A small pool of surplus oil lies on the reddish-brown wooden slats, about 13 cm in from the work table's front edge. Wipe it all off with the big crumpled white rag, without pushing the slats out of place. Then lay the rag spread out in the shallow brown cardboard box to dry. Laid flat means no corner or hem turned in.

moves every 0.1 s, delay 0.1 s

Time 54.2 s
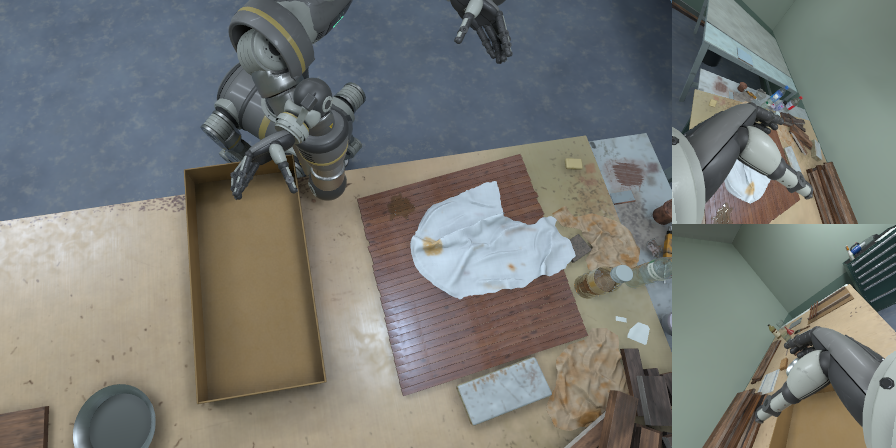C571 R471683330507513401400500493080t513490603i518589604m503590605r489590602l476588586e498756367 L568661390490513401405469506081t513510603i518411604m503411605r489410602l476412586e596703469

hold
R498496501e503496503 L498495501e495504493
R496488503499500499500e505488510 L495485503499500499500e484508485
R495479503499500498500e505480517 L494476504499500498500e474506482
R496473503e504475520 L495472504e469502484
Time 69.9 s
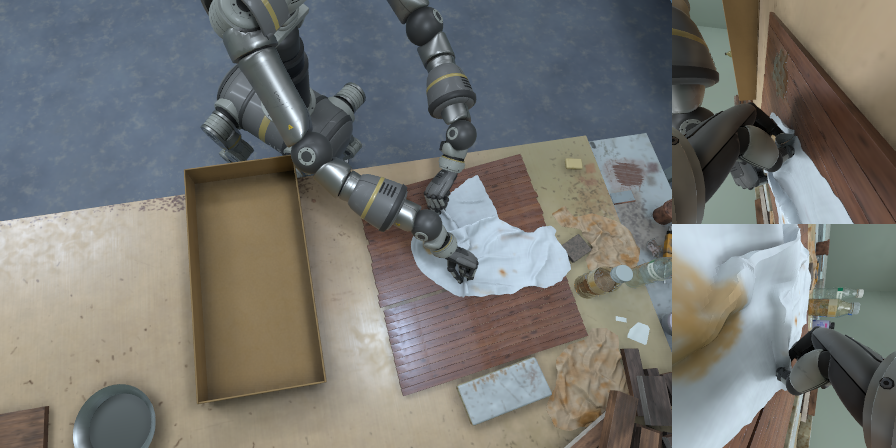C571 R581776308507573432599500510000t512539600i514549603m505538553r492535548l482535543e490729373 L573776355534573441586501550000t513465602i514454603m506462553r492465548l482465544e561732466

Rt505524486i506471483r499501499 Lt504472483
R500503499 Li506529482
Lt504471483r500499499
Ri506470482
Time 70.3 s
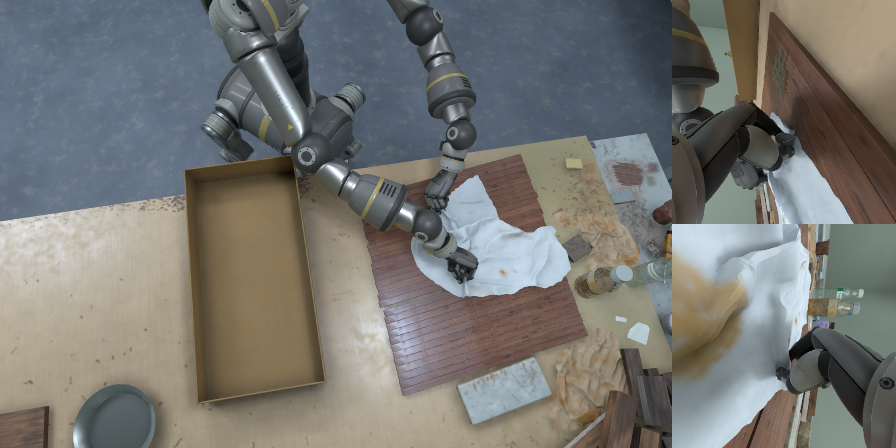C571 R581776308507573432599500510000t512539600i514549604m505538553r491536547l482535543e490729373 L573776355534573441586501550000t513465602i514454604m506462553r491464547l482465543e561732466

R500501499t505524485 L501502500
R500497499 L501498500i507529481
R500494499t505525485 L501495500t505471482
R500494500t504520489i505474486m500500499 Lt504472483i506529482
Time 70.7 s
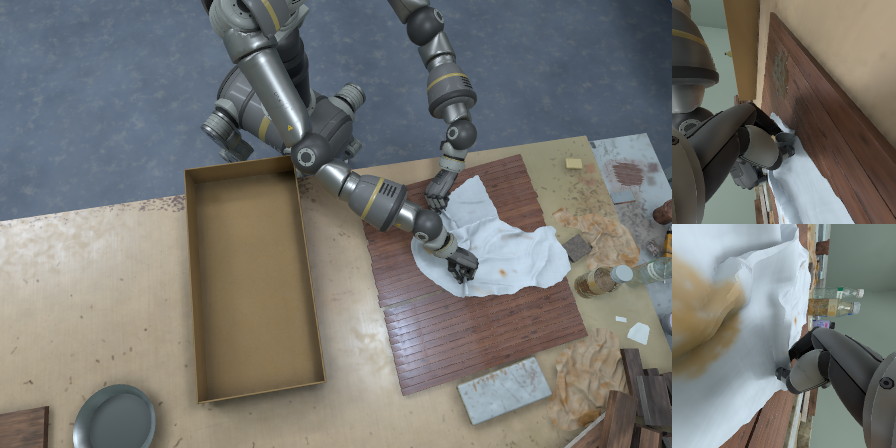C571 R581775308507573432599501510000t512539600i514549604m505538553r491536547l482535543e489729373 L573775355534573441586500550000t513465602i514454604m506462553r491464547l482465543e562732466

Rt503513495i503481492r500501499l500500499 L500498500t503479490i505522489m500500499l500500499
Rt502508498i502486495 Lt502487495i503515494
Rt502509497 Li502513494
Ri502485494 Li503514494
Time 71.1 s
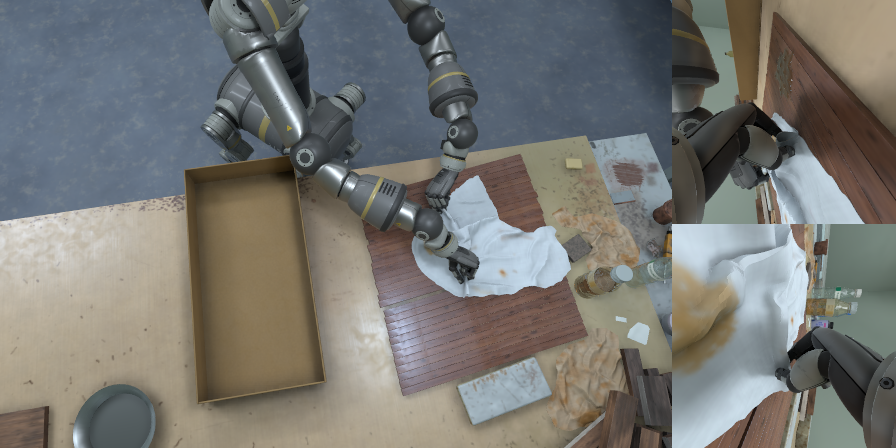C571 R581774308507573432599501510000t512539602i514549605m505538552r491537546l481535542e489729372 L574774355534573441586500550000t513465603i514454604m506462552r491464547l481465542e562732466

Rt502510496
Rl500500501
hold
R498500501501500500500 L498500501i497513494
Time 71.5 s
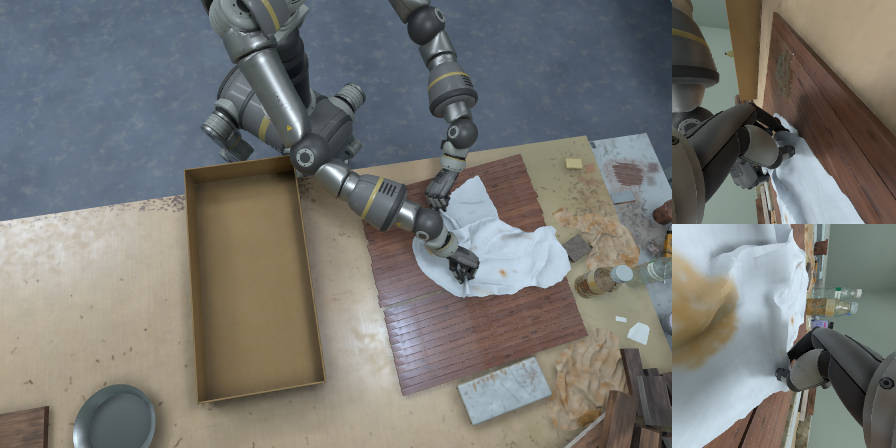C571 R581774308507573432599501510000t512539602i513550605m505538552r491537546l481536543e489729372 L574774355534573441586500550000t514464603i520455604m506462552r491464547l481465542e562731466

R493498503504499500500 L494498505500500499500
R486496507506498501500 L488497510500501499500
R478496512505498501500 L481496514t504488495
R473497515505498501500 L476497517500502500500m500500501l500500501
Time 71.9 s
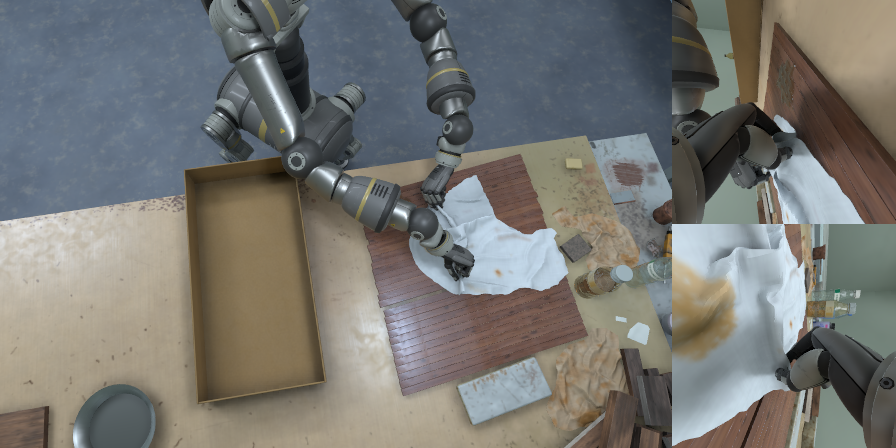C571 R575773311508578437599501513000t512539602i513550605m505538552r491537546l481536543e480731369 L569773359534573441587499550000t510464602i514454604m506462552r491464547l481465542e565734472

R471499517505498502500 L474500518
R471500517505498502500t503513494i503481492 L474502518500502501500
R471502516505498502500t503510496i503484494 L473502517500502501500
R472501515505499502500 L471501516500502500500
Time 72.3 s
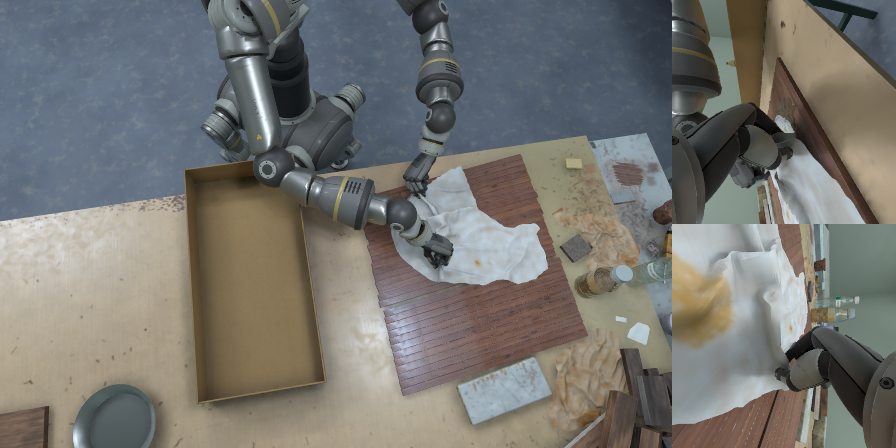C571 R563773319507582443599502516000t512539602i519547605m505538552r491537546l481536543e464734366 L557773367532573440588500547000t510465603i514455604m506462553r491464547l481465543e567738480

R474501515503499501500 L470501515500502500500
R475501515501498501500 L470500514t504487495
R475501514 L468500513501502501500
R475500514501499502500 L468500513501502501500
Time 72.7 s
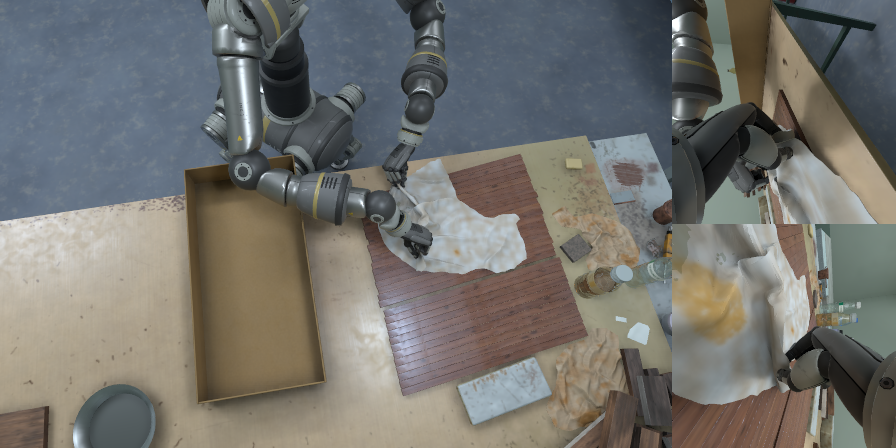C571 R551773326507584446598503518000t509539602i515548605m505538552r491537546l481536543e451734365 L543773374530573439589500545000t510465603i514455604m506462553r491464547l481465543e566743485

R475500514501498502500 L469501513501501501500
R475500514 L469500513500502501500
R475500514501499501500 L469500513500502501500
R475500514501498502500 L469501513501502501500
